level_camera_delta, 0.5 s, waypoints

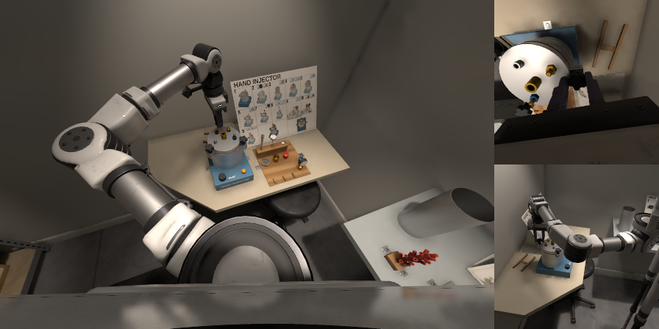R -113 434 515, 0 100 0, -43 0 90, 30. Base. Head -1 55. Camera 622, 0 82 57, 100 0 0

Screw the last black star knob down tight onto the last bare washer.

R501500500500567500470 B500500500 E500500
